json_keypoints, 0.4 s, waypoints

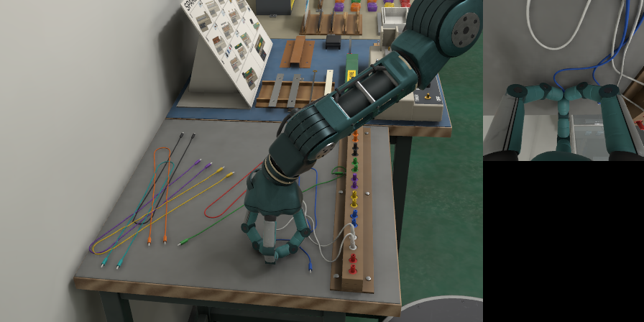R 453 240 0, 0 26 -97, -85 50 13, 4, tips 0 -10 136, 9 5 136, -8 5 136. Base. Camera 349 978 677, 16 -83 -54, -99 -16 -6
{"arm": {"points": [452.4, 208.9, 115.9, 462.8, 234.1, -1.5, 442.7, 246.0, 1.6], "thumb": [0.0, -10.0, 135.8], "index": [9.2, 5.3, 136.1], "middle": [-8.4, 4.8, 135.9]}, "base": [0.0, 0.0, 0.000]}

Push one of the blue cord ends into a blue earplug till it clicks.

{"arm": {"points": [452.5, 209.0, 122.8, 461.3, 234.9, 5.6, 444.0, 245.1, 8.2], "thumb": [0.0, -6.3, 133.1], "index": [3.0, 2.0, 131.8], "middle": [-2.7, 1.5, 131.6]}, "base": [0.1, 0.0, 0.000]}
